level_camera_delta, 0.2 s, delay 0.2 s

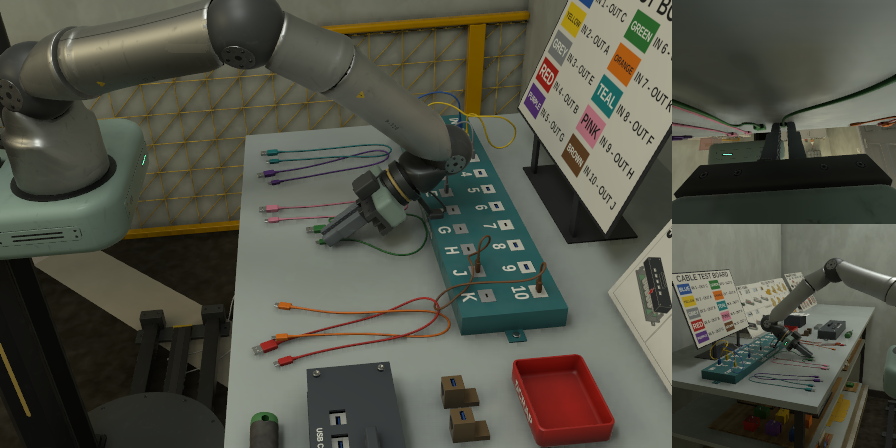R -43 641 935, -81 57 -12, 14 0 -99, 9. Camera 656, -3 55 83, 100 5 0

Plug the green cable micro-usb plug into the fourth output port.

R502483501500500498491
